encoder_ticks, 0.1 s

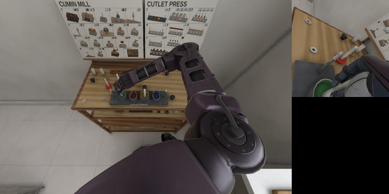R joints 84 39 -111 109 36 -52 73, 512 -77 97, 3 -3 -100, 94 35 2, 5, tips 13 30 105, 20 47 105, 5 48 106, -8 35 50, -18 34 46. Torso joints 762. Base. Head -30 57. Camera 112 -37 610, 47 -27 -84, -50 -87 0
3004,2497,784,3290,2461,1456,2880,5,13,30,105,20,47,105,5,48,106,-8,35,50,-18,34,46,762,0,0,2048,1709,2700

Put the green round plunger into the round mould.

2994,2495,784,3286,2450,1458,2885,0,13,36,103,19,45,104,5,45,104,-8,35,50,-18,34,45,762,0,0,2048,1709,2699
